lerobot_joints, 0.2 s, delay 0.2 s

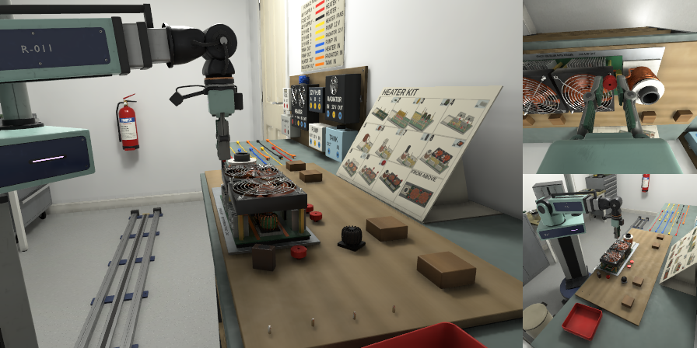R joints -60 93 21 21 0 -93 -167, 302 435 140, 1 0 -100, -73 68 0, 23. Torso joints 699. Base. Camera 829 -141 276, -58 78 -24, 81 59 -3
{"j1.pos": -60.0, "j2.pos": 93.3, "j3.pos": 21.0, "j4.pos": 21.0, "j5.pos": -0.2, "j6.pos": -93.0, "j7.pos": -167.0, "grip.pos": 24, "t1.pos": 698.9, "forward.pos": 0.0, "left.pos": 0.0, "turn_left.pos": 0.0}

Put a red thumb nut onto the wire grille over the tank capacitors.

{"j1.pos": -60.0, "j2.pos": 92.9, "j3.pos": 21.7, "j4.pos": 21.7, "j5.pos": 0.0, "j6.pos": -93.0, "j7.pos": -166.9, "grip.pos": 15, "t1.pos": 698.9, "forward.pos": 0.0, "left.pos": 0.0, "turn_left.pos": 0.0}
